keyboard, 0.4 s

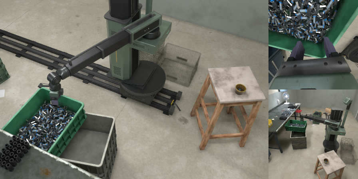R -503 1413 1142, -11 99 -10, 1 10 99, 61. Camera 2090, 1 75 66, 100 -1 0

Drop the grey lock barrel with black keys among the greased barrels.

esc
